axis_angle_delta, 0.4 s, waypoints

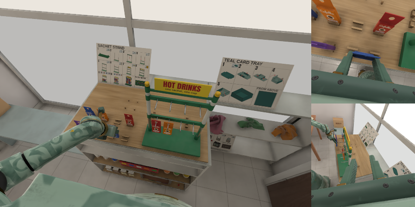R 460 -383 585, 38 84 -40, 90 -22 39, 31. L 401 316 115, 44 0 -90, 0 -100 0, 47. Base. Head 12 50. Camera 89 17 773, 63 13 -77, 21 -98 0

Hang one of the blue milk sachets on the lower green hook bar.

right position: 0.0 -0.1 0.0
left position: -1.3 -15.2 2.1; rotation: 0.00 1.00 -0.02 10.4; gripper: 4.1
base: 0.0 0.0 0.0
